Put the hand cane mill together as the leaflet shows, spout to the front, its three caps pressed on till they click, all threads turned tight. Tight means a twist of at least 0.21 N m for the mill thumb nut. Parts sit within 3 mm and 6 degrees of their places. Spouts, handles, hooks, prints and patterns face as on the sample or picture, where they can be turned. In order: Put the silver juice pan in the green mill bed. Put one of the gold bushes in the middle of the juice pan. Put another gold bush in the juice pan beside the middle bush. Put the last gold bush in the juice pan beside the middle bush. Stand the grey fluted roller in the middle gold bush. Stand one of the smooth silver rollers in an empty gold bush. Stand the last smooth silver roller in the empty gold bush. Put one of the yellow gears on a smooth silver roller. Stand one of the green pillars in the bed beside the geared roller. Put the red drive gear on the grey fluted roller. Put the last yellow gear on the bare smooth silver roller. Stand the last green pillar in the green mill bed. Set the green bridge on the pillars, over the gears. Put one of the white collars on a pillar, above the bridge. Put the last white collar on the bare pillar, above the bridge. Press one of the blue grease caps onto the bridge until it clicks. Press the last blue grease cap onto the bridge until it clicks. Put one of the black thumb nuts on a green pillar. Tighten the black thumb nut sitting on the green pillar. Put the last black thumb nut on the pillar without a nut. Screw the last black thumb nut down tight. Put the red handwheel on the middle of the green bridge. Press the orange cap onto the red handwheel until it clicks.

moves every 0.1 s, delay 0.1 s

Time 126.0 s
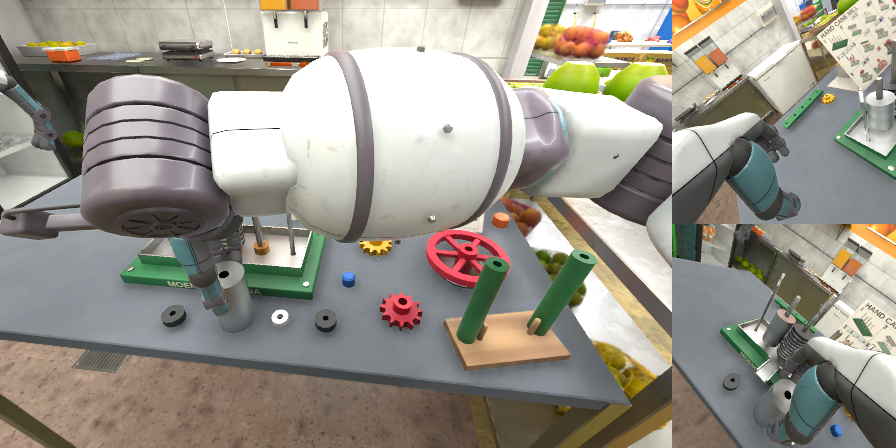C536 R461579323500600500482500598067t521515653i533602655m509602655e580529317 L368548366500600500462500408062t521483653i534401655m509401654e329535241 E508536

hold
Rt500501500i500499500m500498500
Rt500505500i500495500m500494500
Rt500508500i500492500m500491500
Rt500511500i500489500m500489500
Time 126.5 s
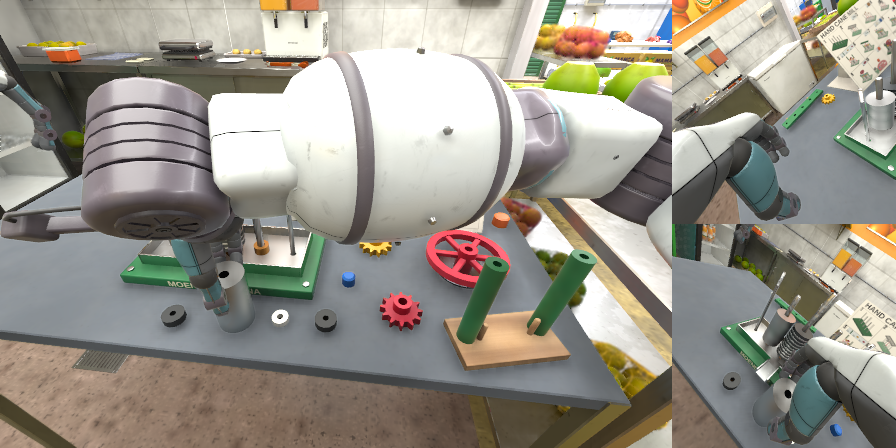C536 R461579323500600500482500598058t521519653i533597655m509597655e581529317 L368548366500600500462500408062t521483653i534401655m509401654e329535241 E507536

Rt500511500i500489500m500489500
Rt500504500i500499500m500499500
Rt500504499i500497499m500497498
Rt501516497i499492498m499492497
Rt502526493i499486497m499486495
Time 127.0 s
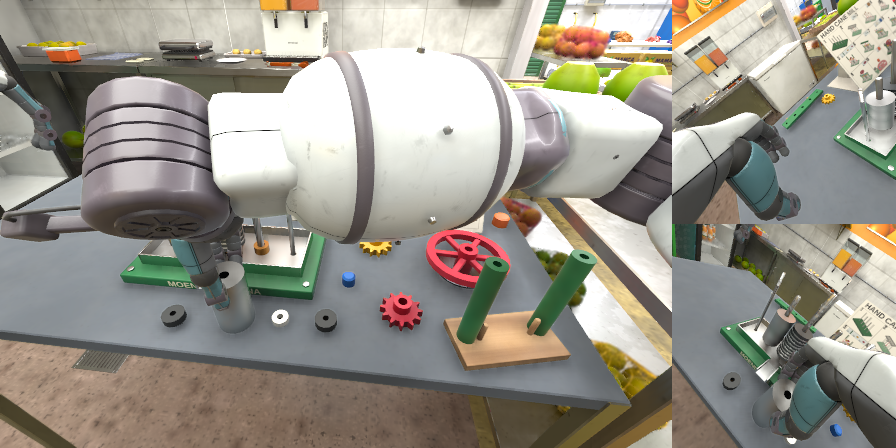C536 R461579323500600500482500598046t522526653i534591655m509592654e581529317 L368549366500600500462500408062t521483653i534401655m509401654e329535241 E507536

R500500500
Rt502528493i499484497m500483496
hold
Rm500484496
Ri498485497
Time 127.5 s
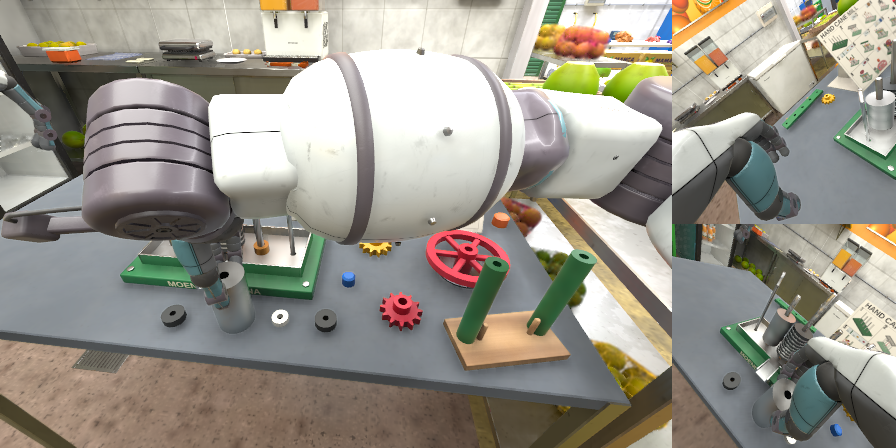C536 R461579323500600500482500598044t522526653i534589655m509590655e581529317 L368548366500600500462500408062t521483653i534401655m509401654e329535241 E507536

hold
R500499500
R500492501e500490499
R500482502e501487499
R501466504e502480497
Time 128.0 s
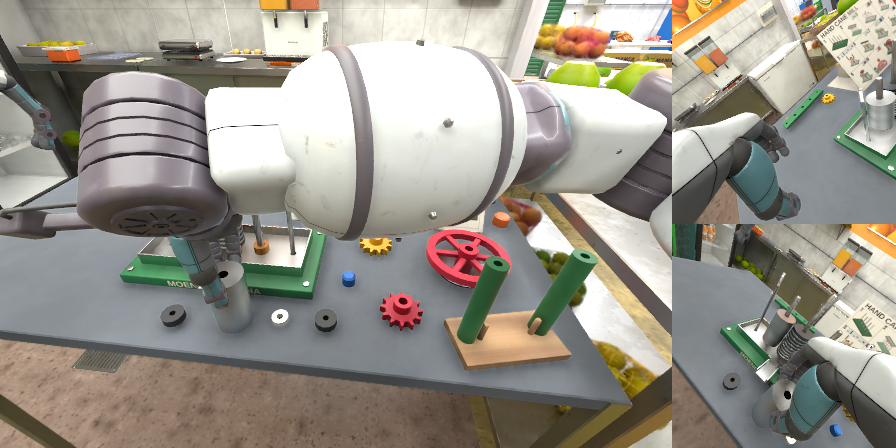C536 R461576323500600500482500598044t522525653i534590655m509591655e581526316 L368548366500600500462500408062t521483653i534401655m509401654e329534241 E507536

R501450506
R501443509500501500500
R501445511500501500500
R502446513e501461490 L500501500
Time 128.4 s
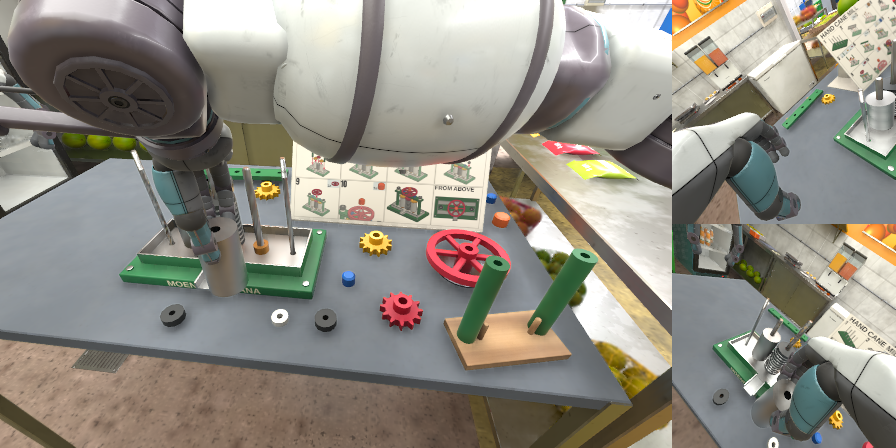C536 R462555327500600499483501599044t522525653i534590655m509590655e581516314 L368548366500600500462500408062t521483653i534401655m509401654e329535241 E508536

R502447514e504450485
R503446517501501500500e503460487
R503450522e500474491
R504457530500501500500e500483494
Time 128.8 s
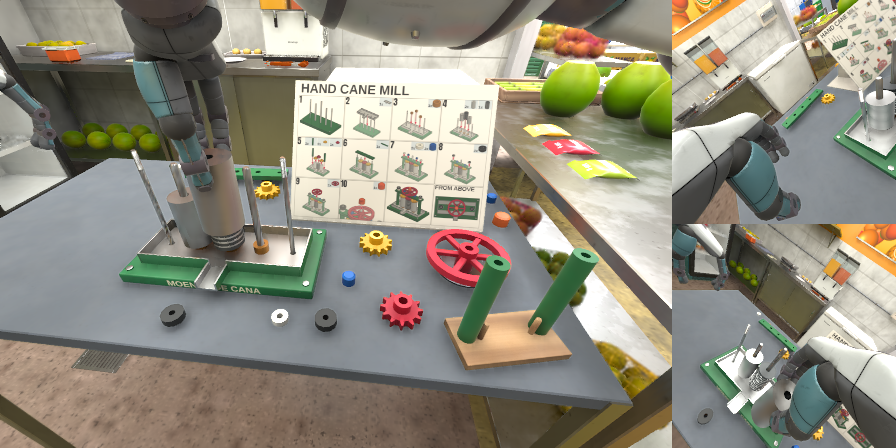C536 R463533335500600500484500599044t522525653i534590655m509590655e581500310 L368548366500600501462501408062t521483653i534401655m509401654e329535241 E507536

R505465537e497490497
R506478541e499499500
R506490541501501501500e499502501
R504501529e501506502
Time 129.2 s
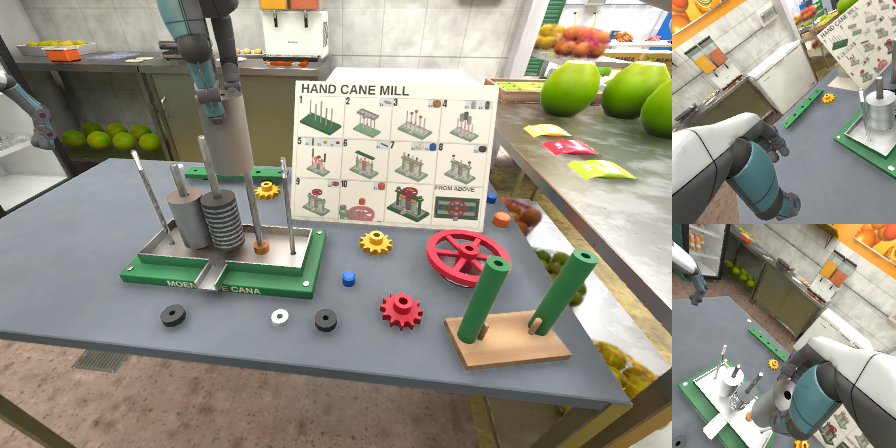C536 R465524352500600499485501599044t522525653i534590655m509590655e580498309 L368548366500600500462500408062t521483653i534401655m509401654e329535241 E507536

R502507514e501506502
R500505504e502504501
Re500500500
R500496498
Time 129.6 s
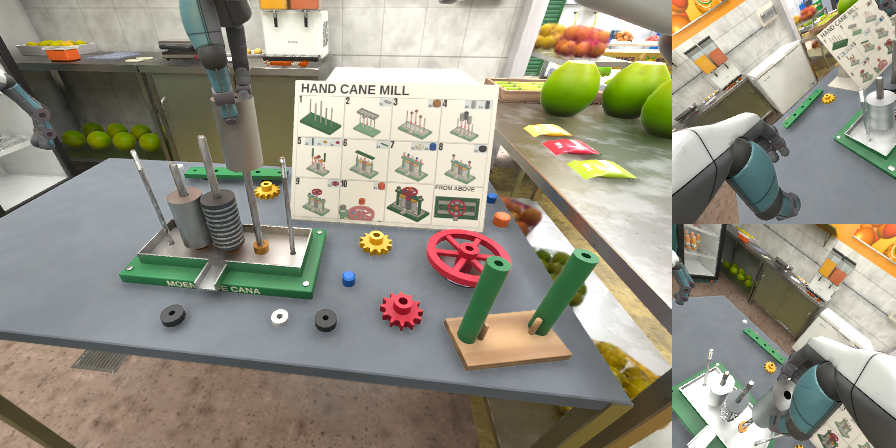C536 R465527356499600500486500599044t522525653i534590655m509590655e581501310 L368548366500600500462500408062t521483653i534401655m509401654e329535241 E507536

hold
hold
hold
hold
hold
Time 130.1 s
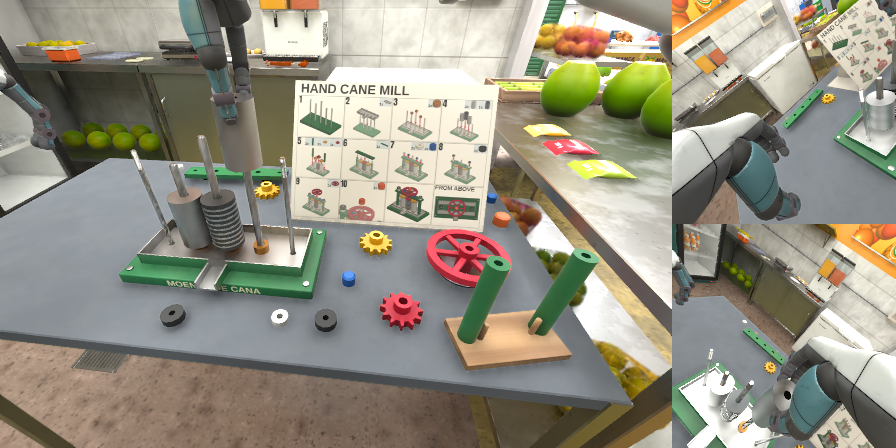C536 R465527356500600500486500599044t522525653i534590655m509590655e581501310 L368548366500600500462500408062t521483653i534401655m509401654e329535241 E507536

R500496498
hold
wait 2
R501497500500500499500
R501499500
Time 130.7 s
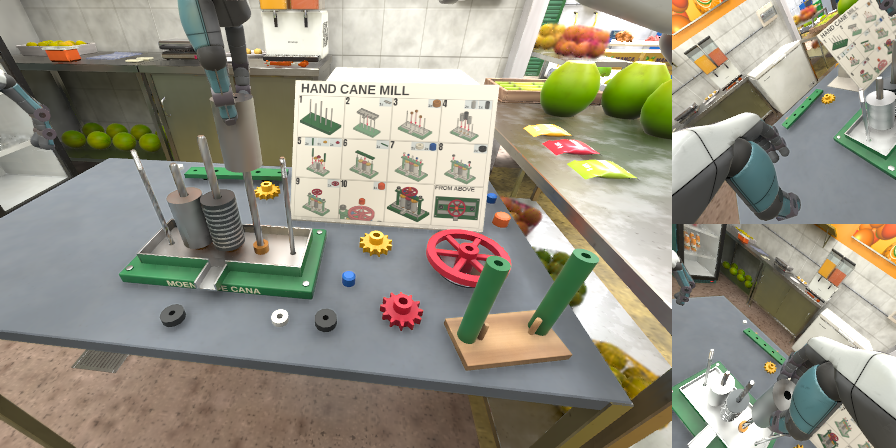C536 R466527356500600500486500599044t522525653i534590655m509590655e581500310 L368548366500600500462500408062t521483653i534401655m509401654e329535241 E507536

R500500500501500499500
R500501500
R500501499
R500501499
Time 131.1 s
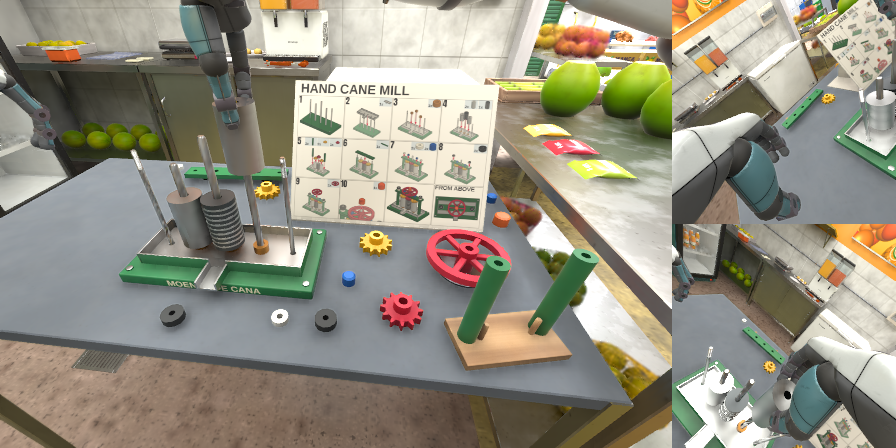C536 R466529356501600501486500599044t522525653i534590655m509590655e581501310 L368548366500600500462500408062t521483653i534401655m509401654e329535241 E507536

R500500499
hold
hold
hold
R500504499
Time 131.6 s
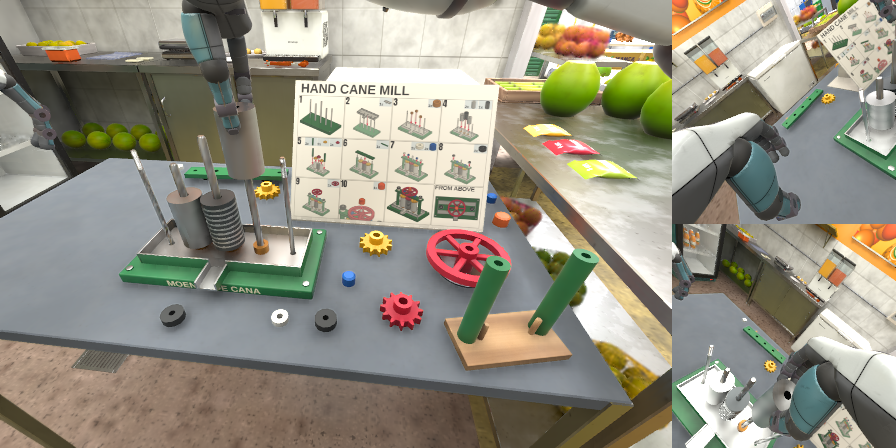C536 R466530356501600501486500599044t522525653i534590655m509590655e581502310 L368548366500600500462500408062t521483653i534401655m509401654e329535241 E507536

R500512500e504506501
R500521500e505510502
R500526499e503512503
R500528499e505514503
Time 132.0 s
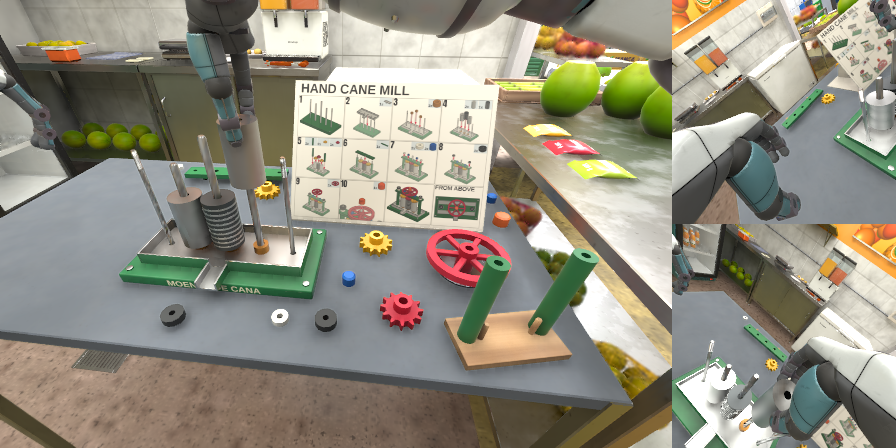C536 R466538356501600501486500599044t522525653i534590655m509590655e582506311 L368548366500600500462500408062t521483653i534401655m509401654e329535241 E507536

R501528499e505515503
R500528499e502515504
R500527499e503515503
R500528499e503516503
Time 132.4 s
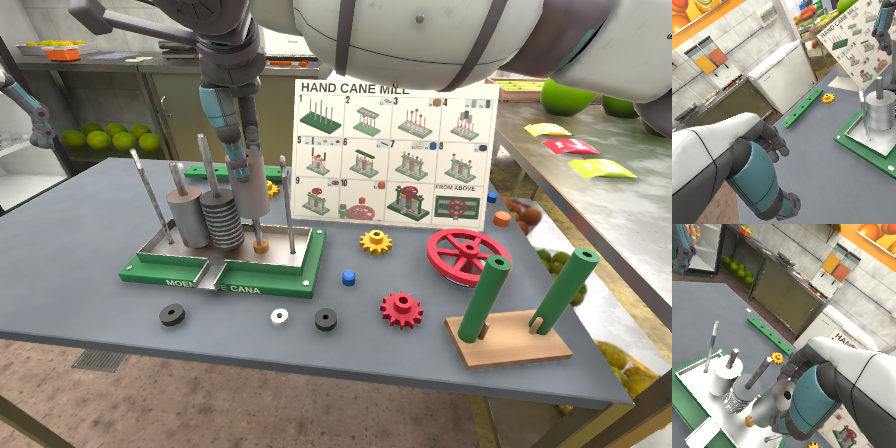C536 R466552356501600501486500599044t522525653i534590655m509590655e584513313 L368548366500600500462500408062t521483653i534401655m509401654e329534241 E507536

R500528499e502516503
R500523500e502512502
R500517499e501507501
R501509499e500506501
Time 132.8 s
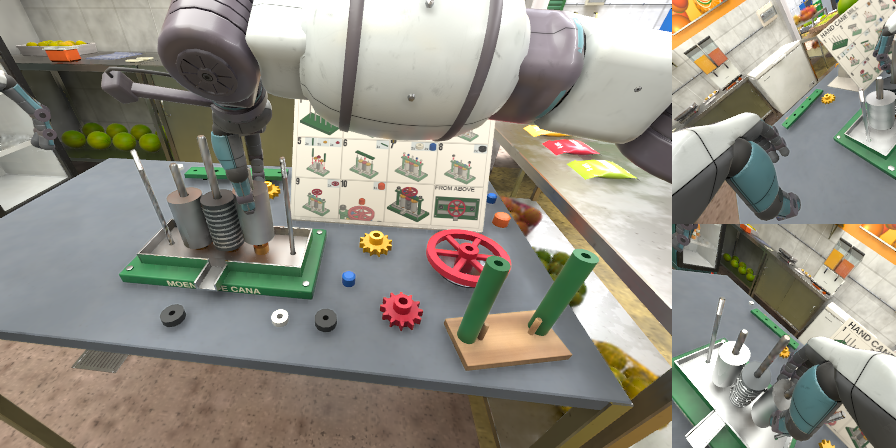C536 R466565356501600501486500599044t522525653i534590655m509590655e584520314 L368548366500600500462500408062t521483653i534401655m509401654e329535241 E507536

R501503499e501502500
hold
hold
R500496499
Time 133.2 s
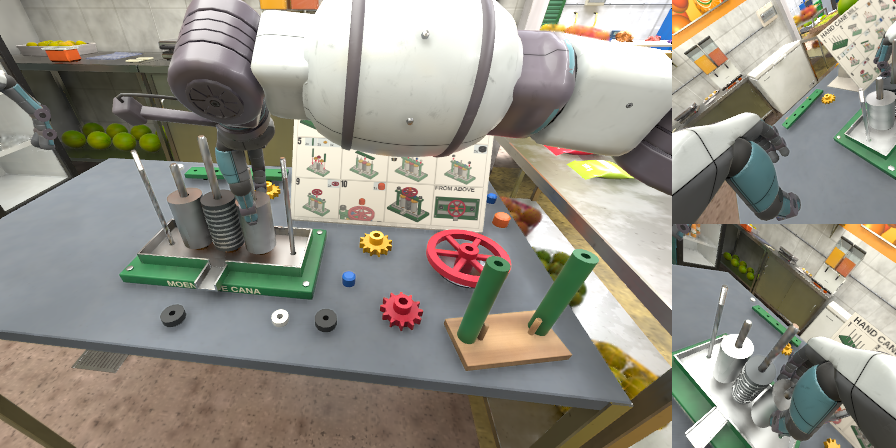C536 R466568356501600501486500599044t522525653i534590655m509590655e585521314 L368548366500600500462500408062t521483653i534401655m509401654e329535241 E507536

hold
R500499499t501522495i498489497m500488496
Rt500508499i499496499m500496499
Rt500499500i500501500m500501500
R500498500
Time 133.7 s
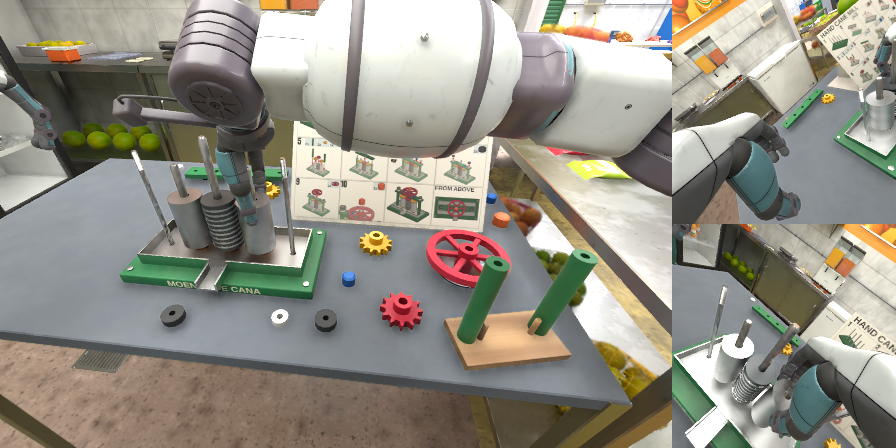C536 R466568356501600501486499599046t522525653i534590655m509591655e584521314 L368548366500600500462500408062t521483653i534401655m509401654e329535241 E508536

Rt500499500i500501500m500501500
hold
Rt500498500i500503500m500503500
Rt500494500i500507500m500506500
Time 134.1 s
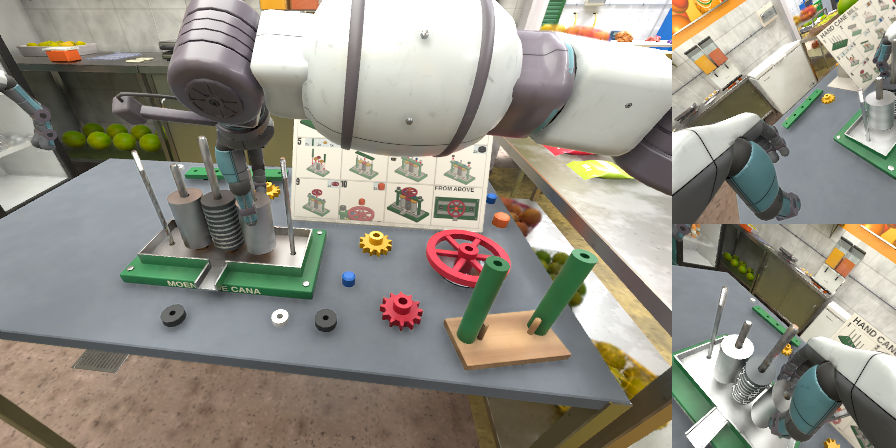C536 R466568356501600501486499599050t522522653i534592655m509593655e584521314 L368548366500600500462500408062t521483653i534401655m509401654e329535241 E507536

Rt499492500i500508500m500507500
Rt499495500i499505500m500504499
hold
Rt500501500
hold
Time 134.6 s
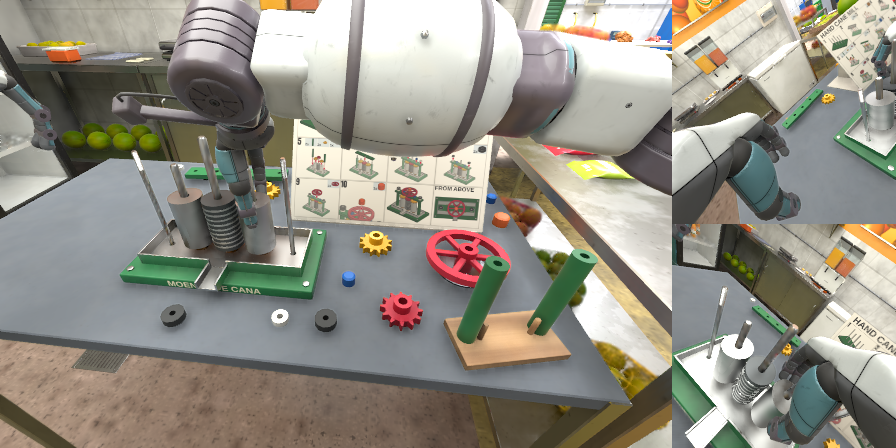C536 R466568356501600501486499599062t522517653i533599655m509599654e584521314 L368548366500600500462500408062t521483653i534401655m509401654e329535241 E507536

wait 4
R500500501
hold
hold
hold
R500492500
R503485500
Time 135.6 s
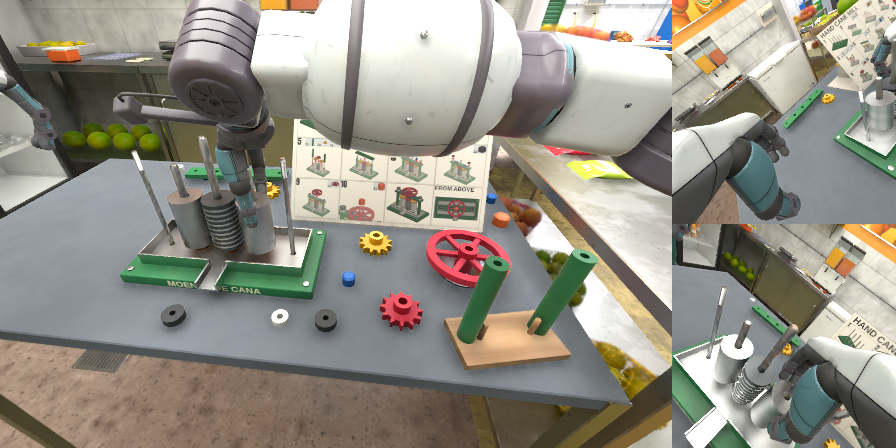C536 R466567357501600501486500599062t522517653i533599655m509599654e584520314 L368548366500600500462500408062t521483653i534401655m509401654e329535241 E507536

R515482502
R529485505499501500500e526492490
R541493508e535498487
R546503508500501500500e541506485
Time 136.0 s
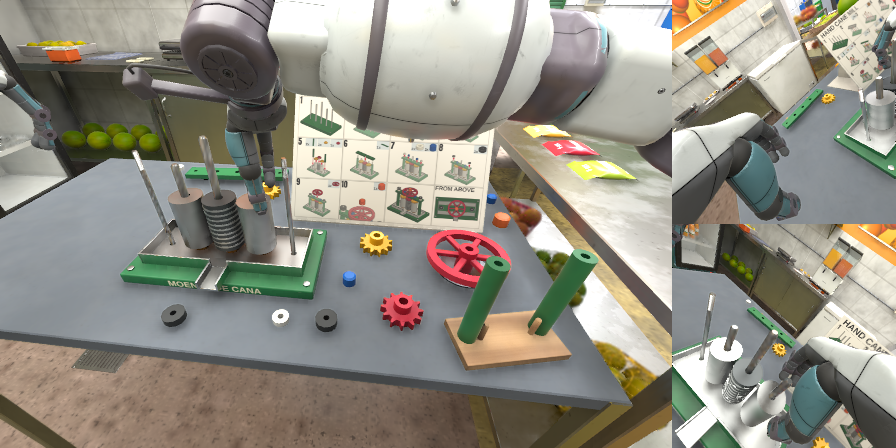C536 R474561358501600500486500599062t522517653i533599655m509599654e594518311 L368548366500600501462501408062t521483653i534401655m509401654e330535241 E507536

R547514508500501500500e542513484
R542518508500502500500e536514485
R526512504e522508490
R508504501
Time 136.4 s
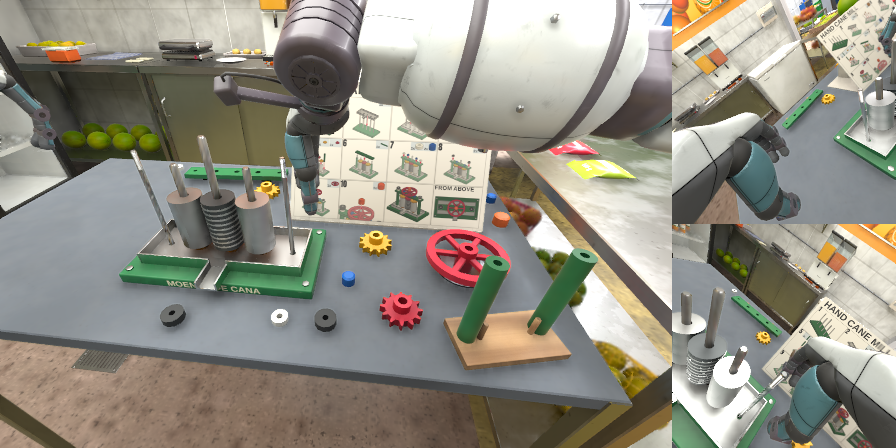C536 R493566361500600500488500599062t522517653i533599655m509599654e608523305 L368548366500600501462501408062t521483653i534401655m509401654e329535241 E507536

R499500500
hold
hold
hold
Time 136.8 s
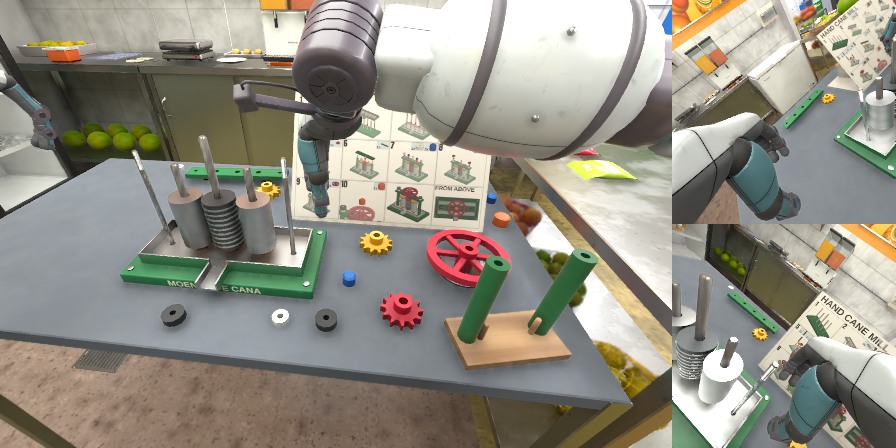C536 R494566362501600500488500599062t522517653i533599655m509599654e609523305 L368548366500600500462500408062t521483653i534401655m509401654e330535241 E507536

R506504501t500504500i500496500m500497500
R512509502t500505500i500495500m500495500
R521515503i500495500
R529520505499501501500t500504500i500495500m500495500
